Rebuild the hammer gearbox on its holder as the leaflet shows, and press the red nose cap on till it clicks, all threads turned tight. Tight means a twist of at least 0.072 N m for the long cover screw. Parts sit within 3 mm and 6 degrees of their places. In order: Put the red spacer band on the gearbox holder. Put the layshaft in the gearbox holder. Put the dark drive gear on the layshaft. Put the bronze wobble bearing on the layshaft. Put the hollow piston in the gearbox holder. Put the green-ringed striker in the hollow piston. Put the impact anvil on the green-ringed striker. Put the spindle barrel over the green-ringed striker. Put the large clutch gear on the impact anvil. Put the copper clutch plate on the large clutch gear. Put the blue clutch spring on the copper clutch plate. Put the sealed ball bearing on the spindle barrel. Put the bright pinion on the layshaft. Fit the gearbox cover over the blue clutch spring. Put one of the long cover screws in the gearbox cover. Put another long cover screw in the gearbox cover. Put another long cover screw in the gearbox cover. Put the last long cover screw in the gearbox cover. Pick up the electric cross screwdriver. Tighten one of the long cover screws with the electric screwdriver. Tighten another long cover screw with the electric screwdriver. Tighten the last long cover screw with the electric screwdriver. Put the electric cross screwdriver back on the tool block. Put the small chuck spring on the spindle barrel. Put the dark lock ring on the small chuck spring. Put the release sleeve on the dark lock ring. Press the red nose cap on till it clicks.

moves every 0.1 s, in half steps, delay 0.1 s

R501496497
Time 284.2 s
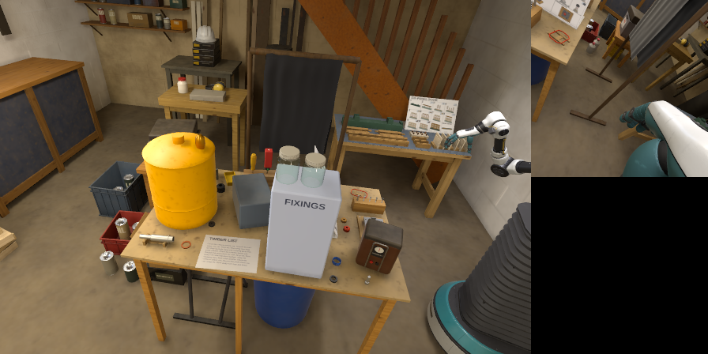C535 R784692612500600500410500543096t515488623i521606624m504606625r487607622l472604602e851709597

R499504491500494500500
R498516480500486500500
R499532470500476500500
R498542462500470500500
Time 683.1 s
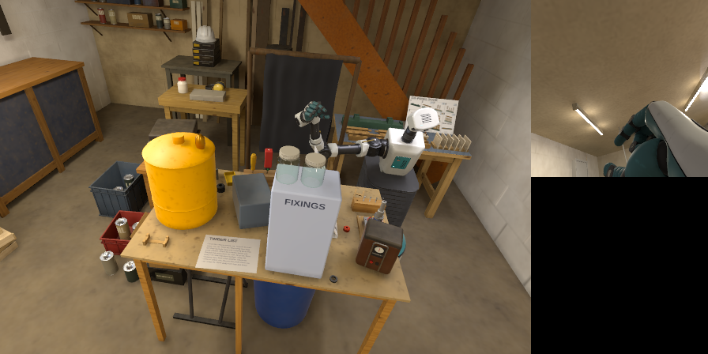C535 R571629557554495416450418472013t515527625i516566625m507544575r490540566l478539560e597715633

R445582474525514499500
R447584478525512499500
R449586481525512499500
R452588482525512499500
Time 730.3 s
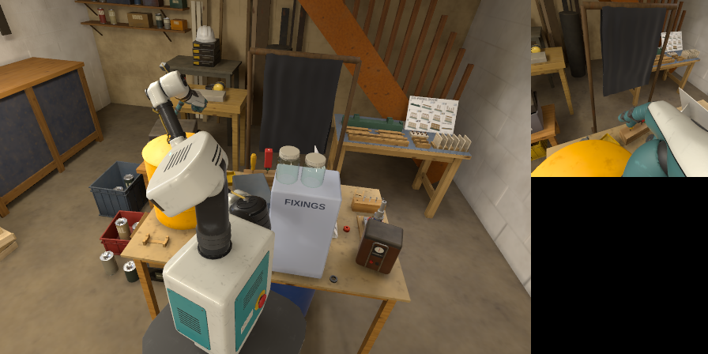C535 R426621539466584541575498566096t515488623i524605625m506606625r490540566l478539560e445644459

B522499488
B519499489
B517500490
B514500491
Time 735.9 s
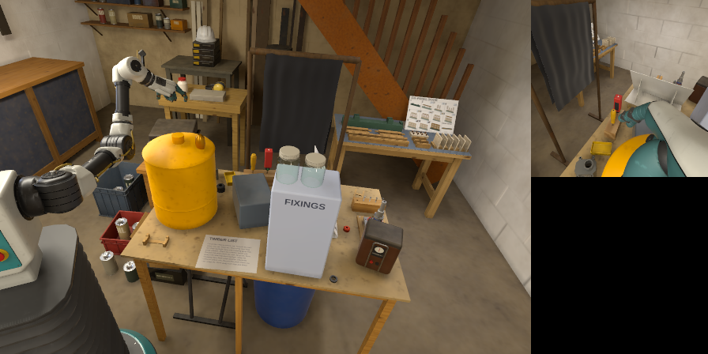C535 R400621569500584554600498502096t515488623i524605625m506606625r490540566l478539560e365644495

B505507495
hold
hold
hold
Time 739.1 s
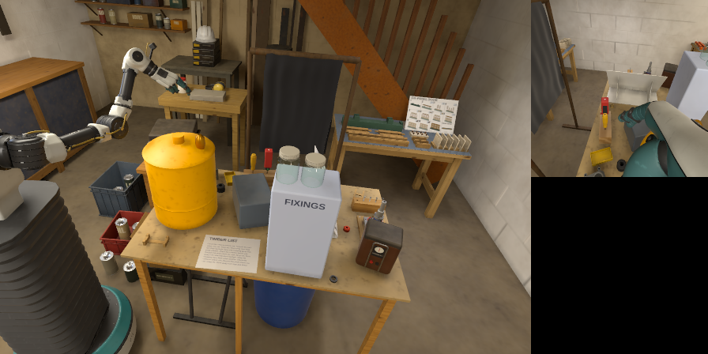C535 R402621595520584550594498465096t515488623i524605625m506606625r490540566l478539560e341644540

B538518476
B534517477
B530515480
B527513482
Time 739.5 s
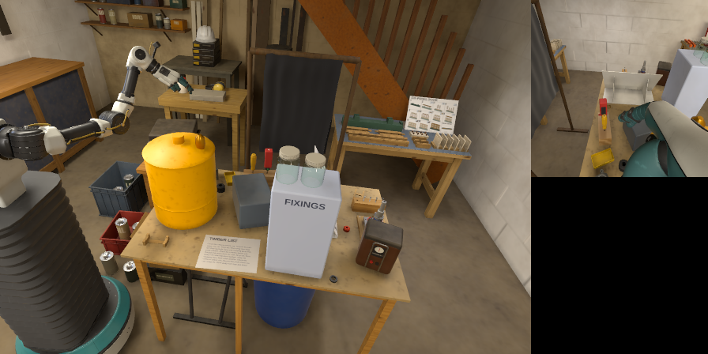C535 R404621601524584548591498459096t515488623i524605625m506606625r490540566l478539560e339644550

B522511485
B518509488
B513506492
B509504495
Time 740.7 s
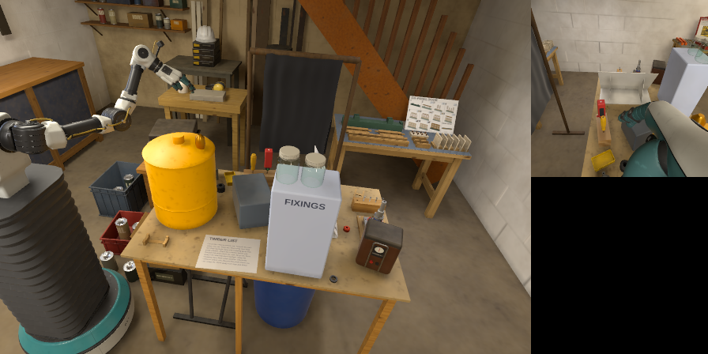C535 R405621605526584547589498454096t515488623i524605625m506606625r490540566l478539560e338644558

hold
hold
R496506498e502508499
R496522500e503524501
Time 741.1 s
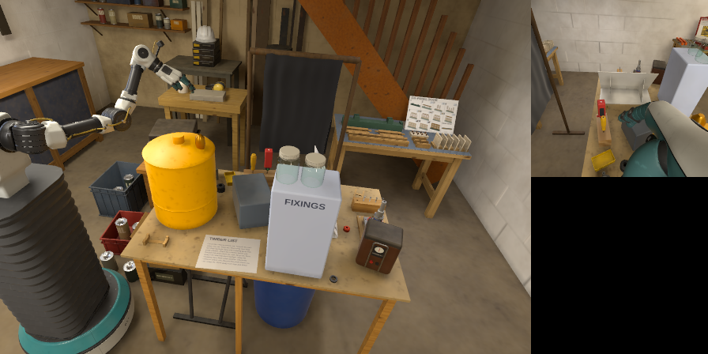C535 R405621605526584547589498454096t515488623i524605625m506606625r490540566l478539560e338644558

R497540499e504542500
R497548499e506552499
R499546498e506552499
R498540497e505546501
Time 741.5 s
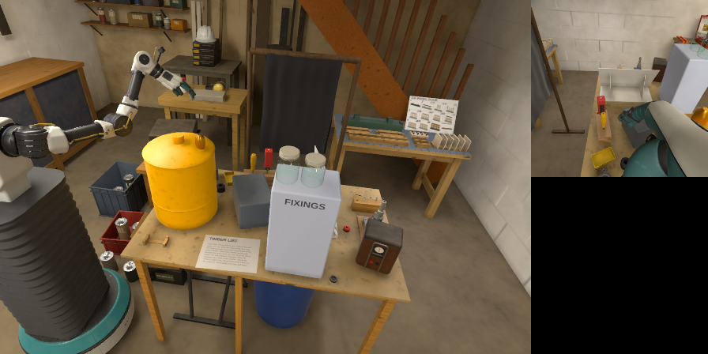C535 R405629605526584547589498454096t515488623i524605625m506606625r490540566l478539560e338653558

R496536498e505542504
R496534498e505542504
R495526496e506536506
R497514495e504524507
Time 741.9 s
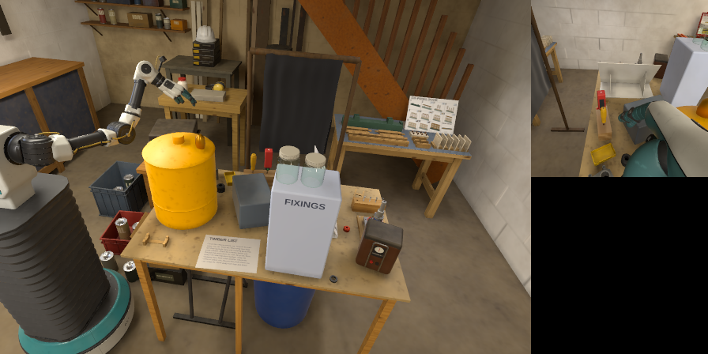C535 R405638605526584547589498454096t515488623i524605625m506606625r490540566l478539560e339662559

R497498495
hold
hold
R496500498
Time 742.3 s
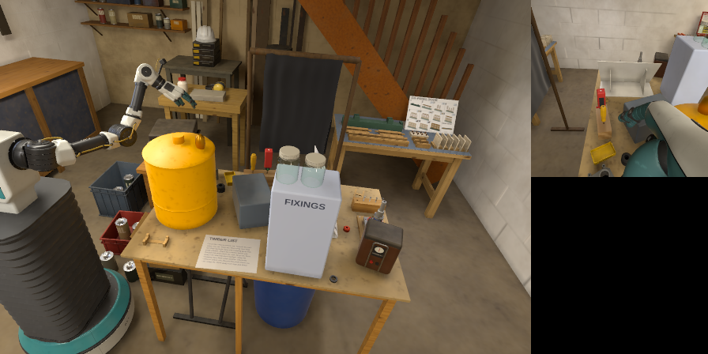C535 R405640605526584547589498454096t515488623i524605625m506606625r490540566l478539560e339665560

hold
R496498500t500510501i500494501m500494500
R482492509t500516501i500488501m500488500
R460486519498500501500t500515501i500489500m500488500
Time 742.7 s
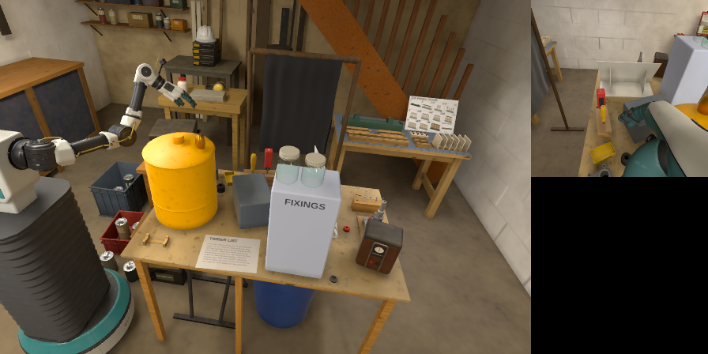C535 R405640605526584547589498454096t515490624i524603625m506605625r490540566l478539560e339665560

R431494537498498501500t500512500m500488500
R410508549498498501500i500492499m500488500
R400516555497498502500t500502500i500496500m500494500
R399518553t500507500m500499500
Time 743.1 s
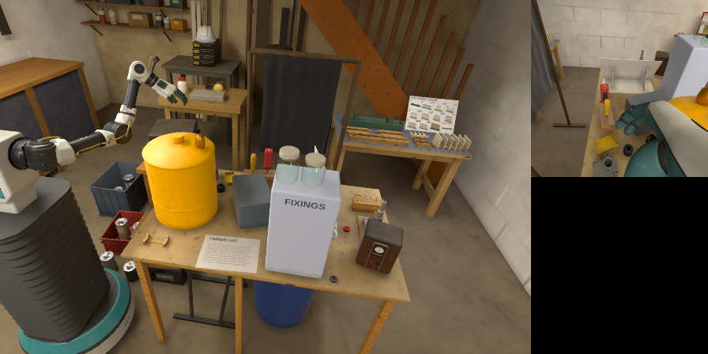C535 R393640612525585546589498454066t515508624i524590625m506589625r490540566l478539560e330665565

R401516552497498502500t500503500i500496500m500496500
R402518554t500503500i500498500m500497500
R400516555497498502500t500507499i500494500m500494499r500500498l501500498
R398518556t500501500i500499500m500499500r500499500l501500500
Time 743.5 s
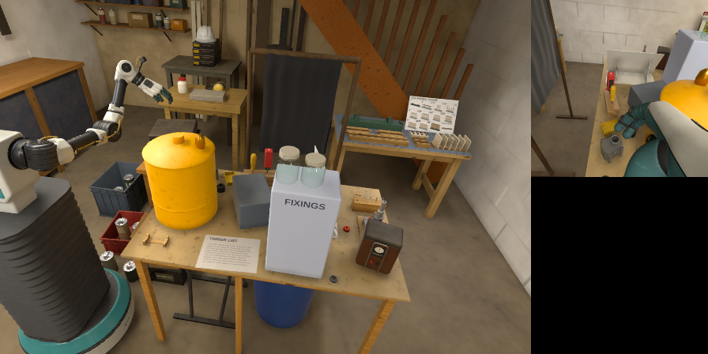C535 R373644623524586544589498455057t515512624i524585625m506584625r490540566l478539560e315666571

R400516555498498501500t500498500i500498500r500500501
R400518555497498502500l500500501
R403520553497498502500
R411530551497498502500
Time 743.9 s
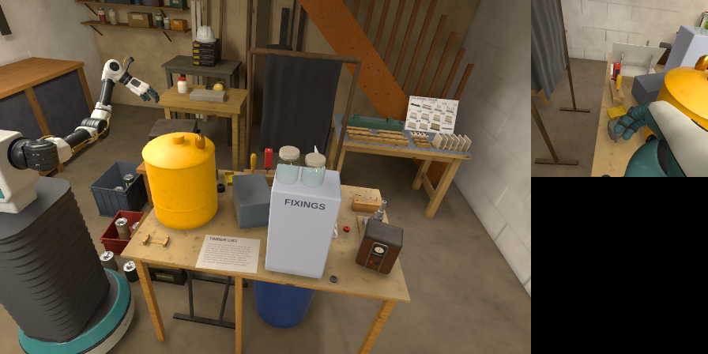C535 R352648635523588543590498456055t515512624i524583625m506582625r490540566l479539559e301665574

R456554528498496504500
R509572504496496505500
R556576481
R578566467497498502500
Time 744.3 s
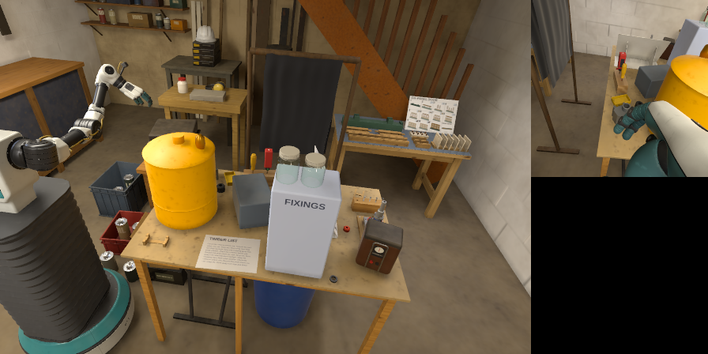C535 R342659642520589540591499458056t515511624i524582626m506582625r490540566l479539560e295668574

R586562460
R583558460497498502500
R583560460
R585558459
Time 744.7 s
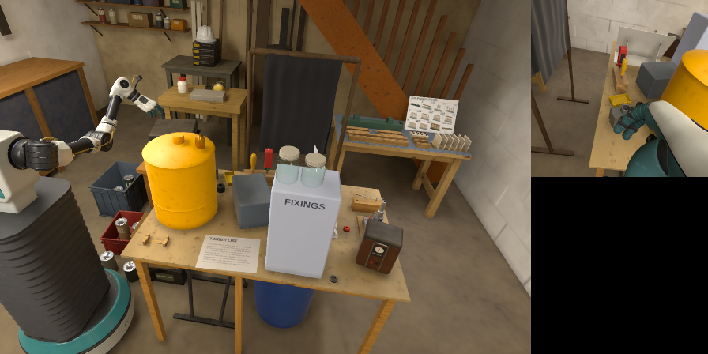C535 R360674635518590539591499459056t515511624i524582626m506582625r490540566l479539560e306682569

R586560460497498499500
R586558460496498500500
R586560460
R585558459497500502500
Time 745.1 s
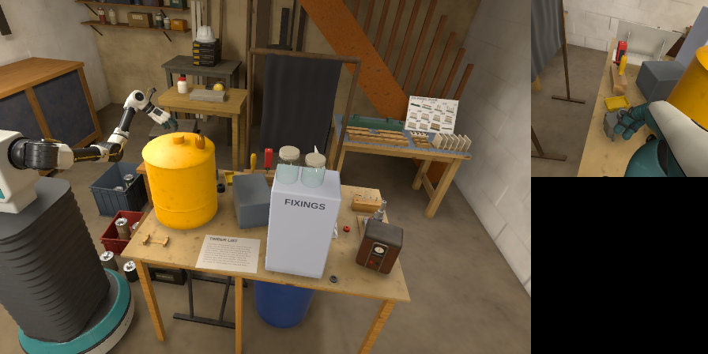C535 R378687627517591537592499460056t515511624i524582626m506582625r490540566l479539560e319691561

R586560460497498502500
R584558461
R583560460498500501500
R585558459498500501500
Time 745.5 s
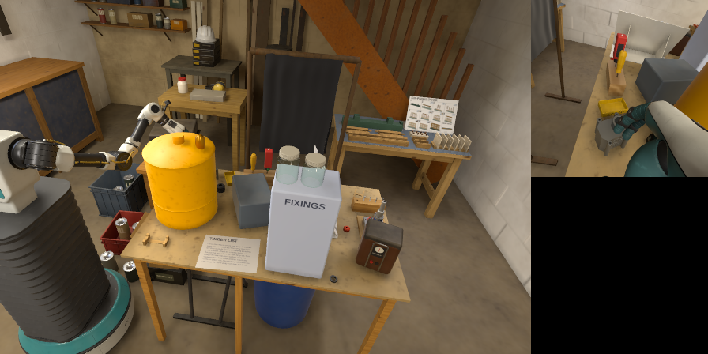C535 R397700620515592535592500461056t515511624i524582626m506582625r490540566l479539560e332697552

R586558460497498502500
R586558460
R583558460497498499500
R580556462497500499500
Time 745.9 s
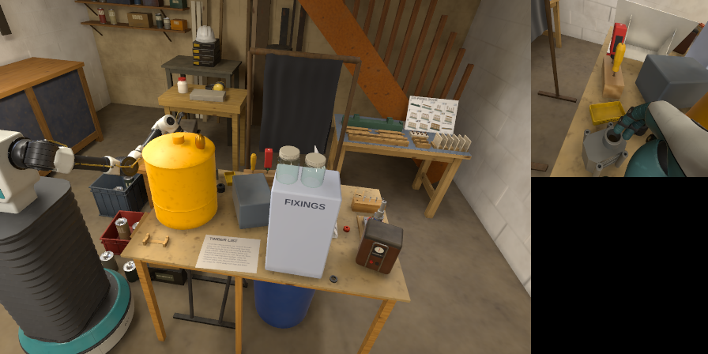C535 R415713612513593533593500462056t515511624i524582626m506582625r490540566l479539560e342698543

R561552470498500501500
R537542480
R514522489499498498500
hold
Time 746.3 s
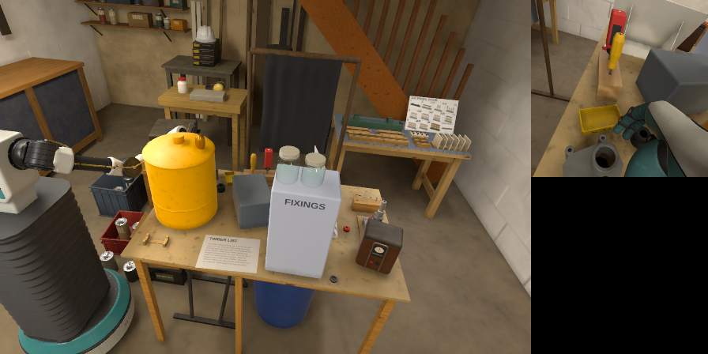C535 R429725606512594532593501463056t515511624i524582626m506582625r490540566l479539560e347696539

hold
hold
R497496499
hold
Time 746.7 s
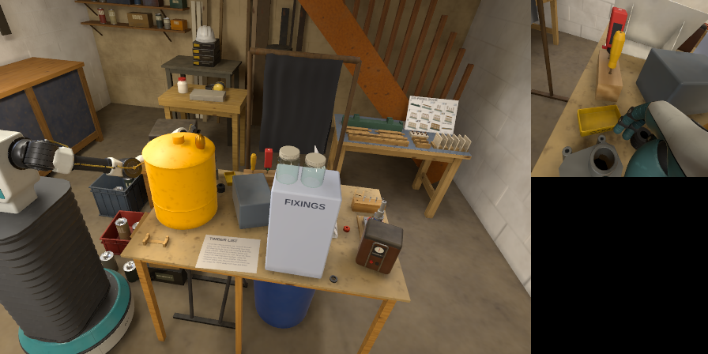C535 R429726605513594532593500463056t515511624i524582626m506582625r490540566l479539560e347697539

hold
R498516504500502500500
R498534508
R499540510
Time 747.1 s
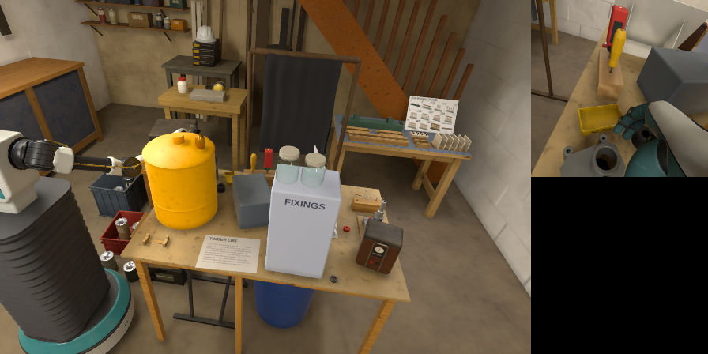C535 R430729606513594532593500462056t515511624i524582626m506582625r490540566l479539560e346696540

R501532509
R499518503
hold
hold
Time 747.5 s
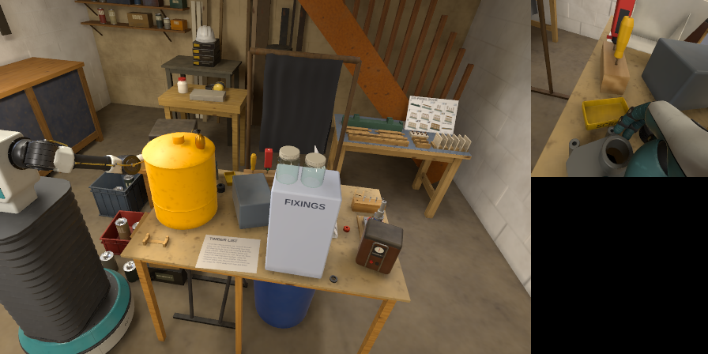C535 R430735608513594532593500462056t515511624i524582626m506582625r490540566l479539560e344695543

hold
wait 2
R499494498
hold
R498494497
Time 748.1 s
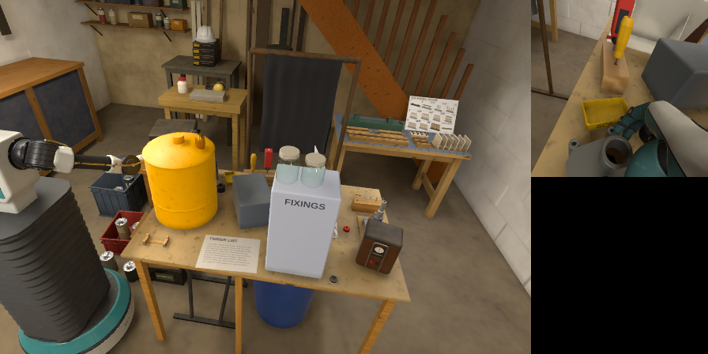C535 R430735608513594532593500462056t515511624i524582626m506582625r490540566l479539560e344695543

hold
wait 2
Rt500505500i500495500m501495500
hold
Rt500505500i500495500m500495500
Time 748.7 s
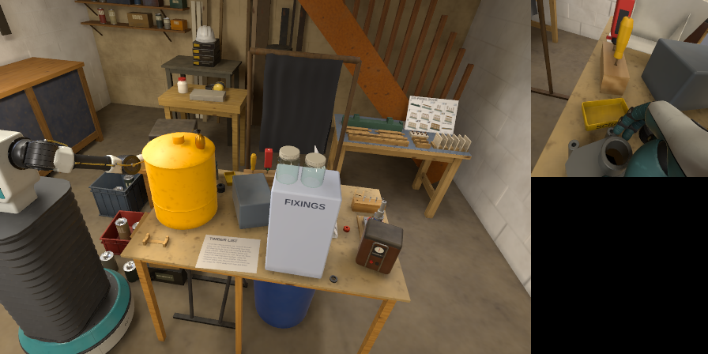C535 R430735608513594532593500462051t515514624i524580626m506580625r490540566l479539560e345695543

Rt500504500i500495500m500495500
Rt500504500i500495500m500495500
Rt500504500i500495500m500495500
Rt500504500i500495500m500495500
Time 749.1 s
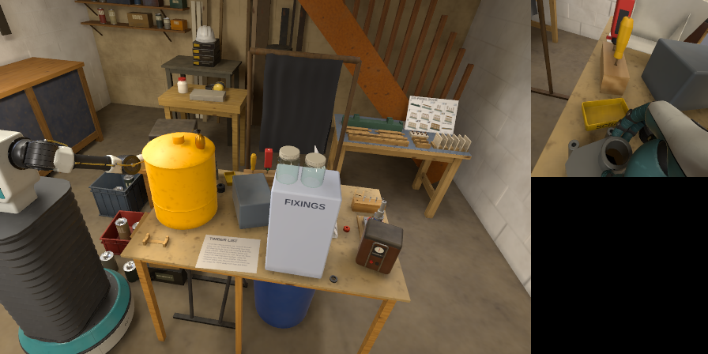C535 R430735608513594532593500462040t515519624i524573626m507574625r490540566l479539560e345695543

Rt500499500i500494500m500499500
Rt500506499i500496499m500496499r500500499
Rt501520496i499491498m499491497r500500497l500500498
Rt502526494i499490497m499489496
Rt502524494r500500497l501500497
R498490497t502525493i498487497m500487496r500500497
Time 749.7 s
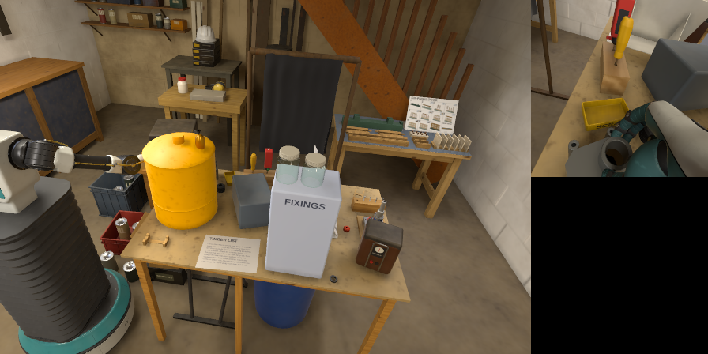C535 R430735608513594532593500462035t515521624i524571625m506572625r490540564l479539558e344695543

R498480497t502525493r500500497l501501497
R498472497t502526493i498486497m500486496r500500497
R496466498t503529491i498485496m500485495r500500497l500500498
R495470496t504533489i498483495m500483494l500500498
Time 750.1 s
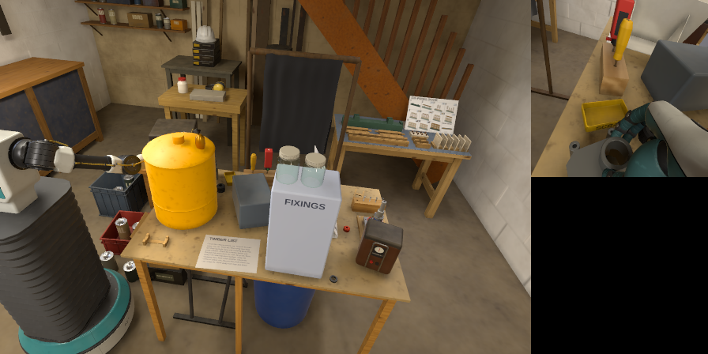C535 R431733608513594531593500462035t515521624i524570626m506571625r490540560l479540555e345695543

R496478498t504535488r500501497l500500498
R498488497501500502500l500501498
Rt504534488i498483495
Rr499501499l500501499
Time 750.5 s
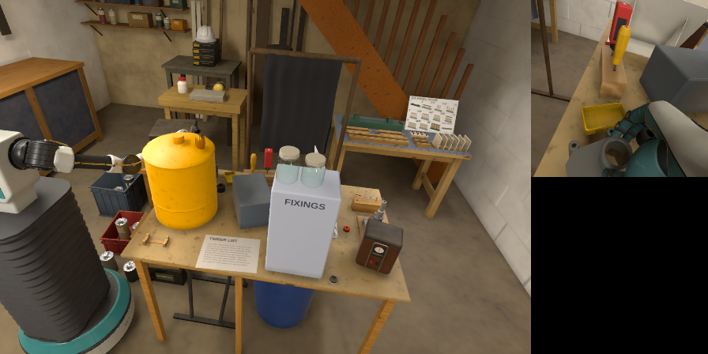C535 R430730608513594532593500462034t515521624i524570626m506571625r491541557l479540552e345694543

R493490497
R477478504499492498500
R457464514496484498500r500502499l500501499
R433446524493474497500
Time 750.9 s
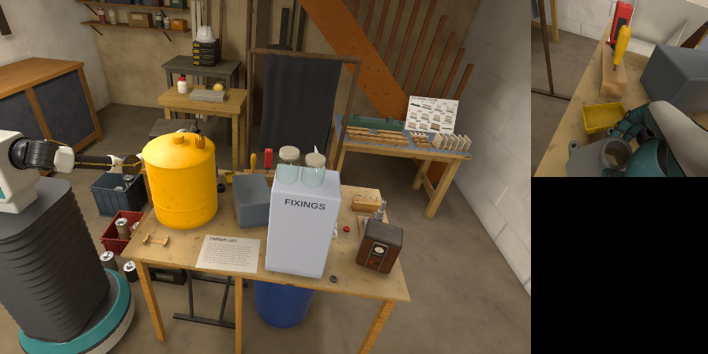C535 R429729608512594532593500464034t515521624i525570626m506571625r490542556l478541551e345695542

R418436530492470498500
R413432533492466498500
R414430535492466498500
R413432533492466498500
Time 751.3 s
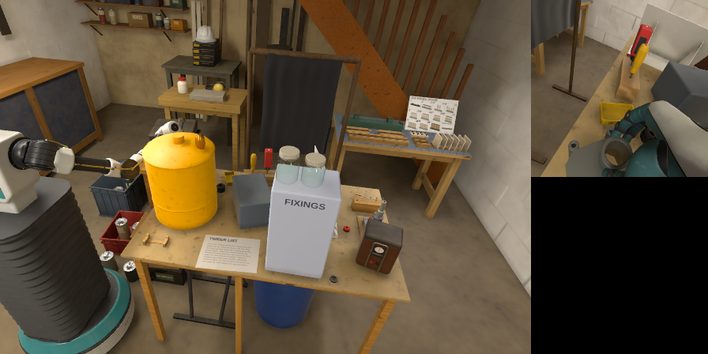C535 R414718614508596528599496484034t515521624i525570626m506571625r490543556l478542551e342700541

R411428534492464498500
R411428534492464498500
R414430535492466498500
R414432535490466499500
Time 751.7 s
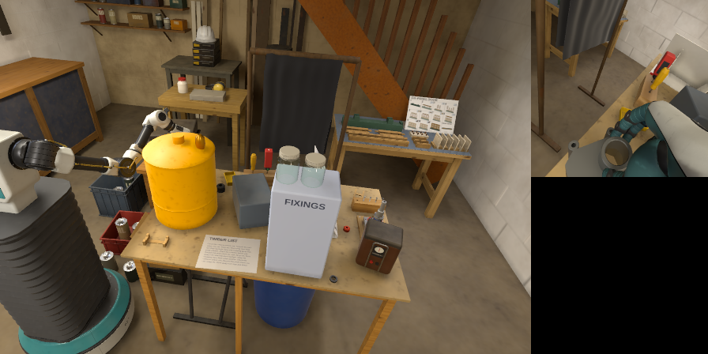C535 R396705622504597524599494509034t515521624i525570626m506571625r490543556l478542551e336700546

R415430532492466498500
R413430533492466498500
R411430534492466498500
R413430533491466496500
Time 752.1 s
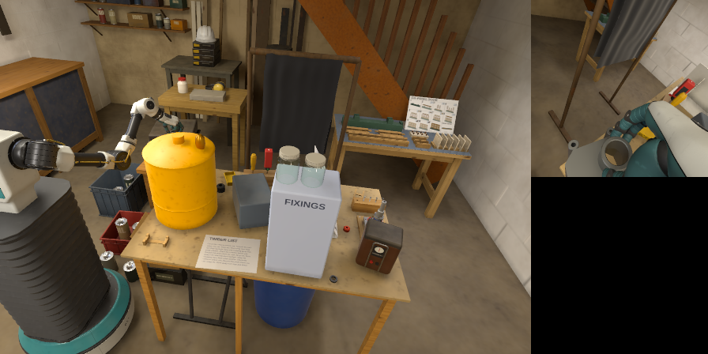C535 R378692629500598518594494533034t515521624i525570626m506571625r490543556l478542551e327696555

R413430533492466498500t505534488i497482494
R411430534492466498500
R413430533492466498500
R411432534492464498500
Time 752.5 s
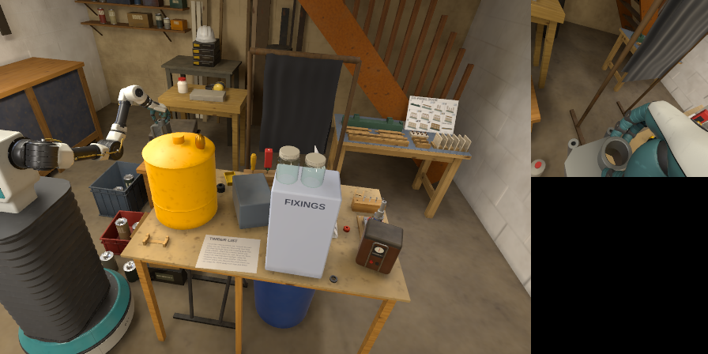C535 R360678636499599511583495555034t516521624i524570625m506571625r490543556l478542551e316687565

R413432533492466498500
R413432533492466498500
R416432531492468498500
R429442526493472497500t502534488
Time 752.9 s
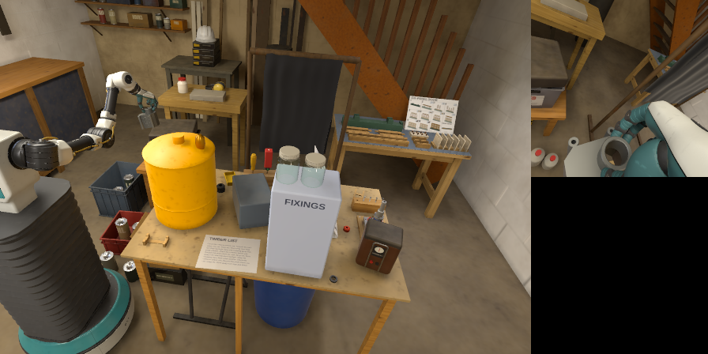C535 R342665643499600504566498575034t517521624i524570625m506571625r490543556l478542551e306674571

R446456518495480499500
R468474510497488499500
hold
hold
